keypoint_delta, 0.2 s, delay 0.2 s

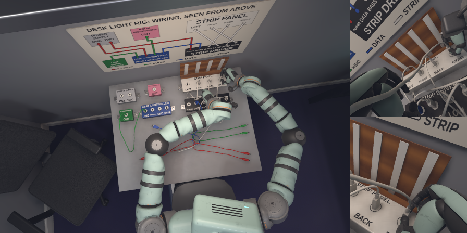R 226 1102 393, -45 89 -2, -14 -5 99, 4, tips 15 27 91, 15 49 92, 5 38 52. L 136 1029 256, 0 100 0, 47 0 -88, 11, tips 14 -23 91, 14 -57 91, 5 -36 62. Base. Camera 1150, -2 99 17, 100 2 0

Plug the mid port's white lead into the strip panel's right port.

R500505500499499502501500494t504528480i506475479m500500500 L500500500498500504502501496t501500500i500501500m500500500 B500500500
